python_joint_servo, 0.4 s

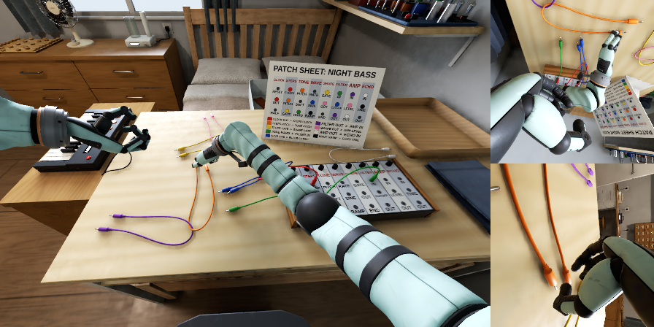R joints 69 1 -24 51 80 -76 -67, 614 114 832, 47 18 -87, -35 94 0, 12, tips 15 22 90, 14 57 91, 5 36 62. L joints 37 72 -3 122 -92 66 9, 500 194 1092, 78 -62 2, 37 50 78, 12, tips 15 -22 90, 14 -57 92, 6 -37 62. Torso joints 200. Base. Head -3 38. Camera 173 -2 1318, 67 -4 -74, -5 -100 1
right.servo_j([1.205, 0.014, -0.414, 0.883, 1.389, -1.329, -1.162])
right.gripper.move(0.012)
right.move_thumb(0.015, 0.022, 0.090)
right.move_index(0.014, 0.057, 0.091)
right.move_middle(0.005, 0.036, 0.062)
left.servo_j([0.644, 1.253, -0.049, 2.131, -1.607, 1.153, 0.153])
left.gripper.move(0.012)
left.move_thumb(0.015, -0.022, 0.090)
left.move_index(0.014, -0.057, 0.092)
left.move_middle(0.006, -0.037, 0.062)
torso.move(0.200)
base.move(0.000, 0.000, 0.000)
head.move(-0.047, 0.655)

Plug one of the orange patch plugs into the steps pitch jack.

right.servo_j([1.211, 0.004, -0.410, 0.829, 1.397, -1.316, -1.208])
right.move_thumb(0.015, 0.021, 0.091)
right.move_index(0.015, 0.057, 0.091)
right.move_middle(0.005, 0.037, 0.061)
left.move_thumb(0.015, -0.022, 0.091)
left.move_index(0.015, -0.058, 0.091)
left.move_middle(0.006, -0.037, 0.061)
head.move(-0.045, 0.655)
